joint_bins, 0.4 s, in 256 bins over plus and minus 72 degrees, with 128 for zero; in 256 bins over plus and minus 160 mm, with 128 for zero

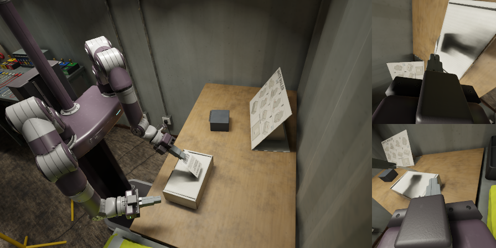R joints 33 46 71 67 -65 -80 5, 461 -209 160, 82 53 -20, 51 -85 -14, 0. L joints -37 33 44 93 47 -40 -102, 490 -6 195, 74 4 -68, -68 0 -74, 0. Torso joints 848. Base. Camera 802 -521 928, -34 66 -67, 93 35 -13

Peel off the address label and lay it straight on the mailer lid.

128 128 128 128 128 128 128 1 126 131 125 125 132 130 125 0 128 128 128 128
